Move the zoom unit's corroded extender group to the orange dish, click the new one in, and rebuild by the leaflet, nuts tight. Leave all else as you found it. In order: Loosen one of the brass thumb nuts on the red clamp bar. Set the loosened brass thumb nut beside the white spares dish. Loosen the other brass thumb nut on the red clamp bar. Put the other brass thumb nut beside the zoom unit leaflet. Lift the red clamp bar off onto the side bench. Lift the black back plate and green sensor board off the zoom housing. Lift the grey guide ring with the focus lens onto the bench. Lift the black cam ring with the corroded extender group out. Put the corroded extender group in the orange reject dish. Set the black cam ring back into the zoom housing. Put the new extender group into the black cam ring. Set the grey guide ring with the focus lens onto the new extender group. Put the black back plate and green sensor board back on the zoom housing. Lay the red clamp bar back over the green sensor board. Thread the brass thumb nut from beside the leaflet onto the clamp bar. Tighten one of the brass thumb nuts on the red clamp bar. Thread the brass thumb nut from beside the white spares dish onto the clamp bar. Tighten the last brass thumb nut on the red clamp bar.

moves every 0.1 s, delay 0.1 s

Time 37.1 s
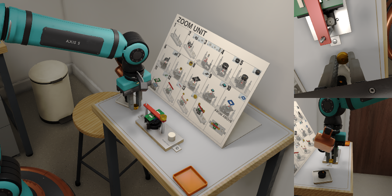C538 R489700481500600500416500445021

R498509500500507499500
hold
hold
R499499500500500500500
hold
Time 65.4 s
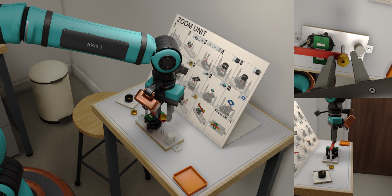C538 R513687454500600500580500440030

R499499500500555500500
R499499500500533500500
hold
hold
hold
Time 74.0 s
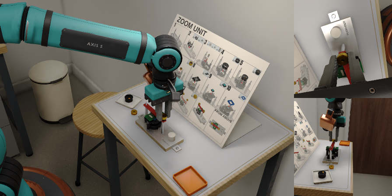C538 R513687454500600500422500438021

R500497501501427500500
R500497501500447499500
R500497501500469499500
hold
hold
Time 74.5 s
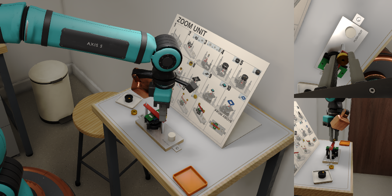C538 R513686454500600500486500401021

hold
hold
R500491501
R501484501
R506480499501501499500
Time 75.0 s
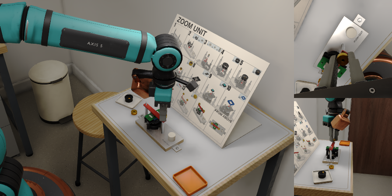C538 R513686454500600500489500401021

R513482497501503499500
R524496493500507500500
R536513490500512500500
R546531487500516500500
R551544485500519500500
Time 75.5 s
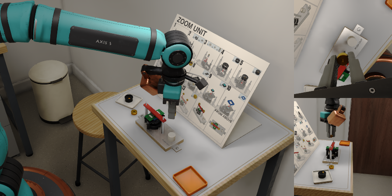C538 R521684452500600500480500402021

R548549486500518499500
R540550488500517499500
R527542492
R515531495500507499500
R506518498
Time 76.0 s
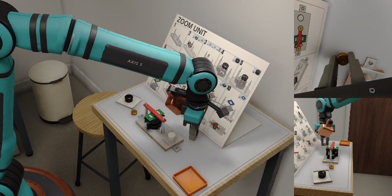C538 R538702448500600501460500408021

hold
hold
hold
hold
hold
R499499500500500500513
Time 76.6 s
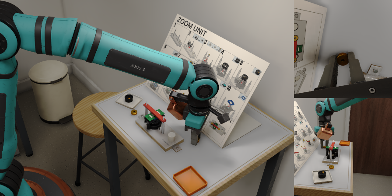C538 R539706447500600500458501409021

hold
hold
hold
R498493500500502500500
R497484501500505500500
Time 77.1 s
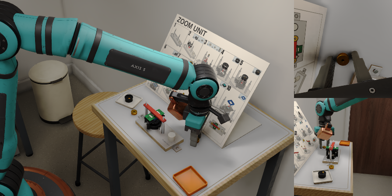C538 R539706447500600500458501409034

R495476502500517500500
R492472504500534500500
R488471506500550500500
R485471507500561500500
R482472508500567500500
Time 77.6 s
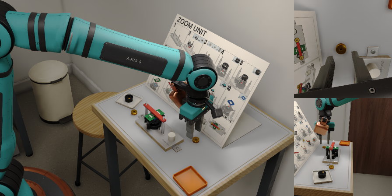C538 R537697449500600500427500432034

R480474509500570500500
R478476510500572500500
R477477511500572500500
R476479512500572500500
R475480512500572500500
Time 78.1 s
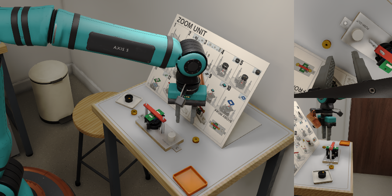C538 R529688452500600500402500520034

R474482512500572500500
R473484513500572500500
R473487514500572500500
R472489514500572500500
R471492514500572500500
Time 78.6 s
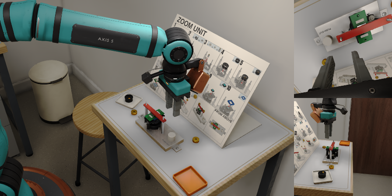C538 R520682457500600500454500589034

R471497514500572500500
R472505513500571500500
R476512512500569500500
R481519509500560500500
R487522506500545500500
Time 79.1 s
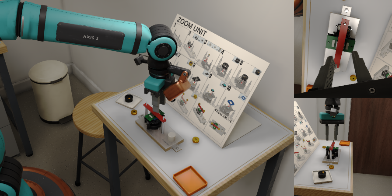C538 R509683462500600500555500583034

R492520504500529500500
hold
hold
hold
R498499500500501500500
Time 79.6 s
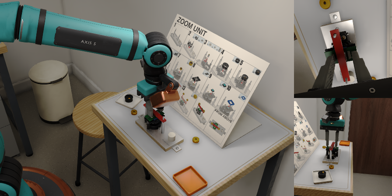C538 R506689463500600500579500561034

hold
hold
R499499500
R499499500500500500466
hold
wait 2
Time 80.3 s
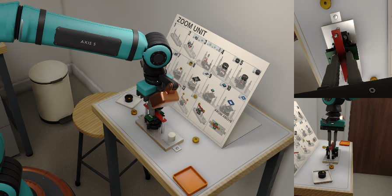C538 R506689463500600500580500560013

R500495501
R500489501
R500480501
R500472501
R495473502
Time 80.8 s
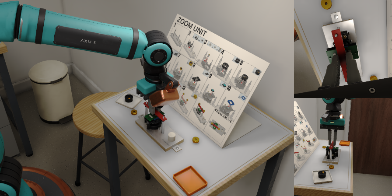C538 R506688463499600500580501560013

R486483504
R472499507
R458516510
R448530513
R442540514
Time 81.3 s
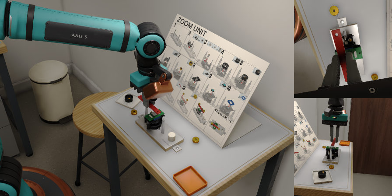C538 R500683465500600500580500560013

R442546514
R448547512
R459542510
R472533506
R484523503
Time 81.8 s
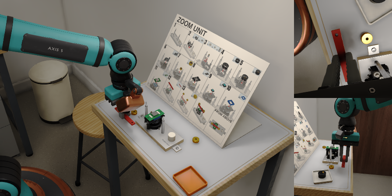C538 R479700470500600500580500560013

hold
hold
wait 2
R499499500
hold
R499499500500500500540
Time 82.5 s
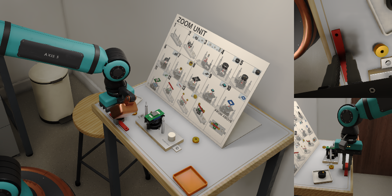C538 R475706471500600500580500560013

R499499500500500500540
R499499500500500500540
R499499500500500500534
hold
hold
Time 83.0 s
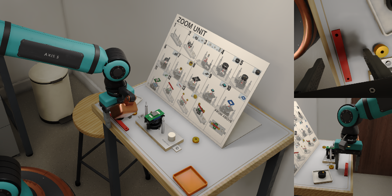C538 R475706471500600500580500560075

R500492499
R500481499
R503465499
R508451498
R518443495500501500500
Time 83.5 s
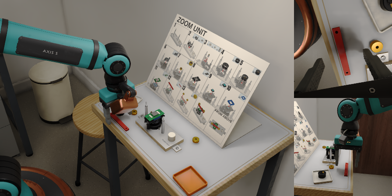C538 R476700471500600500580500560075

R530442492
R543450489500501500500
R553462487500501500500
R557479486
R557497485500501500500
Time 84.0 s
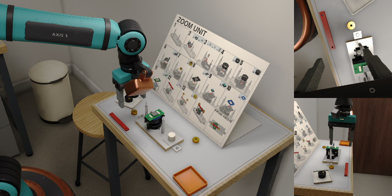C538 R490681468500600500581500559075

R548515487
R534531491
R519537495
R509535497
R503526499
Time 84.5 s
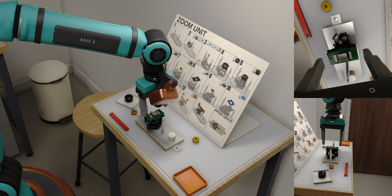C538 R506689464499600500581500559075

hold
hold
hold
hold
hold
R499499500500500500460
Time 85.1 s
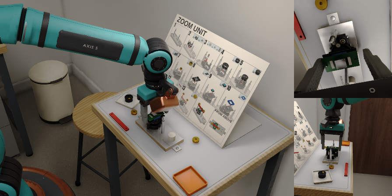C538 R506694464500600500581500559075

R499499500500500500460
R499499500500500499460
R500500501500500499490
R500496501500501499490
R500490501500501500490
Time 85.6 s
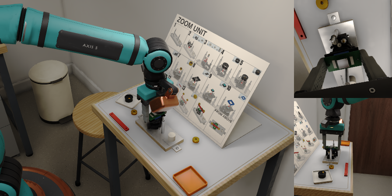C538 R506694463500600500581500559062

R500480500
R500469499501500499500
R503465493
R510466484
R519475472
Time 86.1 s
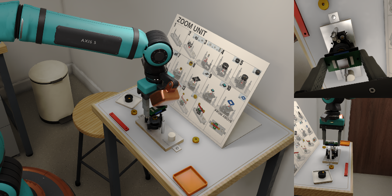C538 R507688464500600500581500559062

R528488459
R535503449500499500500
R538516444
R538528445499499500500
R535538449
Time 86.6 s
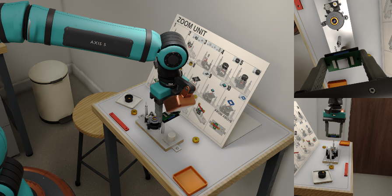C538 R516682450500600501581499559062

R528546458499499500500
R521550469
R513546480
R506538489
R502525495
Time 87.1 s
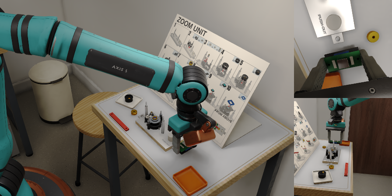C538 R530700433499600501580500560062

hold
hold
hold
hold
hold
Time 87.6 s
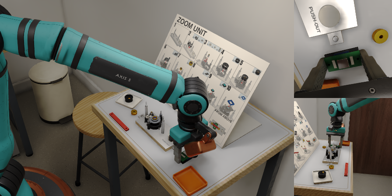C538 R530707431500600500580500560062

R499499500500500500512
hold
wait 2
R498498501
R495490505
R490480511
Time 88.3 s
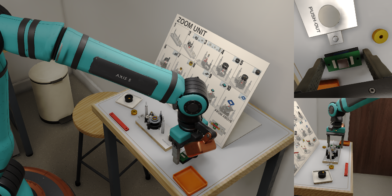C538 R530707431500600500580500560074

R480473525
R469472539
R460477551
R455481557500501500500
R455488557500501500500
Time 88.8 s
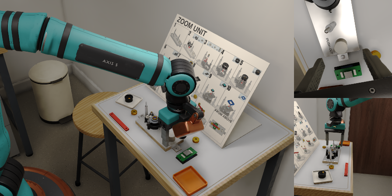C538 R522698442500600500580500560074

R458492553
R466498543
R474501532
R484503519
hold
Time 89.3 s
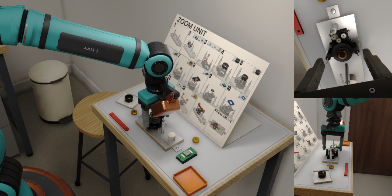C538 R507696462500600500580500559074

hold
hold
hold
hold
R499499500500500500460
R499499500500500500460
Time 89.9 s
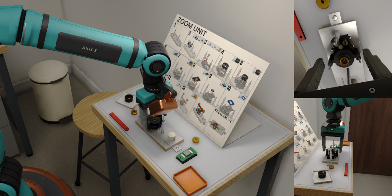C538 R505697463500600500580500559074

R499498500500500500460
R499499500500500500490
R499495500500500500490
R499489500500500500490
R498479500
R498470500500501499500
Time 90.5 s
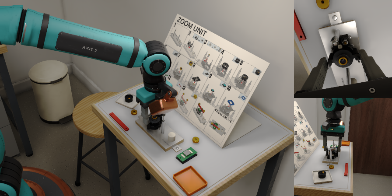C538 R506696463500600500580500559060

R497464497500509500500
R494462493500523500500
R489471485500537500500
R484485478500548500500
R481503474500555500500
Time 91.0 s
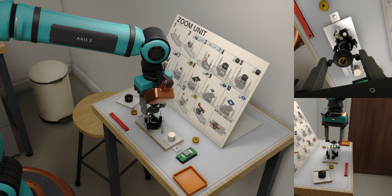C538 R505685462500600500588500548060

R481519473500560500500
R483530476500562500500
R485537480500563500500
R489541485500562501500
R491542489500558501500
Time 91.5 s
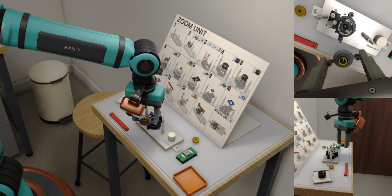C538 R498690452500600501594500465060

R494539493500547500500
R496532496499530500500
R498522499
R499512500
hold
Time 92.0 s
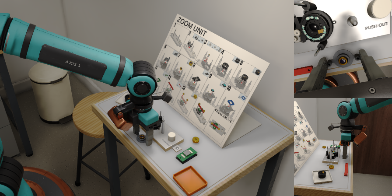C538 R496704449500600500560500420060

hold
hold
R499499500500500500514
hold
hold
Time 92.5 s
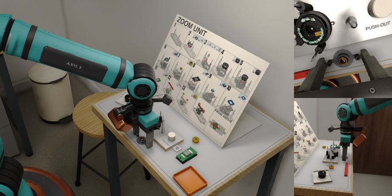C538 R496706449500600500558500418074

hold
R498498500500499500500
R498492500500495500500
R499485500500488500500
R499480500500474500500
R500478501500460500500
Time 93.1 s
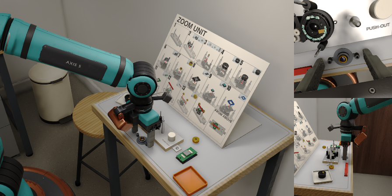C538 R496705449500600500562500421074

R500478501500447499500
R500477502500440500500
R500477502500436500500
R501477503500434500500
R502477504500433500500
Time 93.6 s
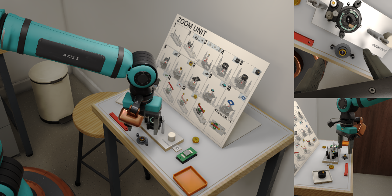C538 R496696449500600500599500486074

R502478505500433500500
R502478505500433500500
R503478506500433499500
R504479507501433500500
R505479508501434500500
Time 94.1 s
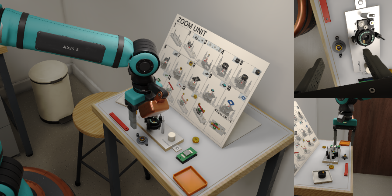C538 R498688451500600500577500564074

R506480509500434500500
R506482511500434500500
R508484513500433499500
R509487514500433500500
R510492515500433500500
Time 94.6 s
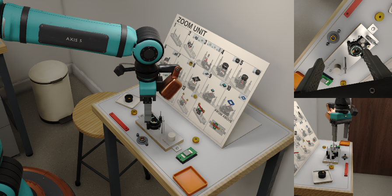C538 R501680455500600500488500599074

R510497516500433500500
R509504515501433500500
R508509513501434500500
R506514510501439500500
R505517508500446500500
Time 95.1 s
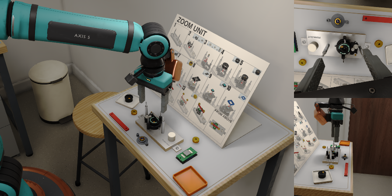C538 R505681461500600500414500551074

R502519505500461500500
R501519503500475500500
R499514501500487500500
hold
R499502500
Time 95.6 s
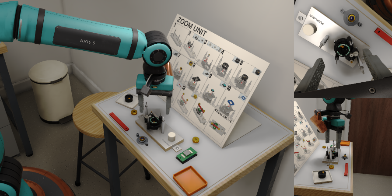C538 R506688463500600500400500509074

hold
hold
hold
R499507500500500500469
R499514500
R499519500
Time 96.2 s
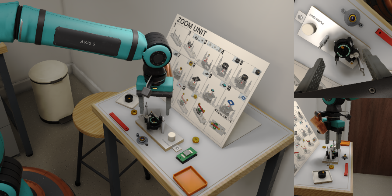C538 R506690463500600500400500508062

R498520500
R498518500
R498515500
R499510500
hold
